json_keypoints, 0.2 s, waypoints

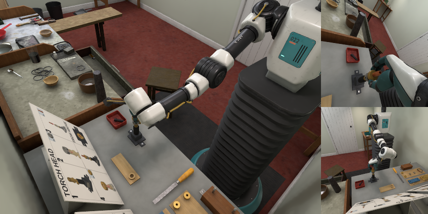R 564 -303 157, 0 0 -100, -59 -81 0, 27, tips 14 25 124, 24 67 126, 6 68 125, -11 43 56, -22 41 51. Base. Camera 888 204 828, -47 -52 -71, -78 63 6
{"arm": {"points": [563.9, -303.5, 276.8, 577.7, -284.3, 156.8, 549.7, -322.3, 156.8], "thumb": [14.4, 25.3, 123.9], "index": [23.9, 67.3, 125.7], "middle": [6.2, 67.7, 124.6], "ring": [-10.5, 42.7, 56.2], "little": [-22.0, 41.4, 51.2]}, "base": [0.0, 0.0, 0.000]}

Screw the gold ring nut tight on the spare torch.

{"arm": {"points": [564.9, -303.6, 276.9, 574.4, -289.8, 156.9, 555.2, -316.1, 156.8], "thumb": [17.4, 34.3, 121.9], "index": [22.9, 61.3, 123.7], "middle": [6.1, 62.8, 123.4], "ring": [-10.8, 43.0, 56.1], "little": [-21.3, 40.7, 51.5]}, "base": [0.0, 0.1, 0.000]}
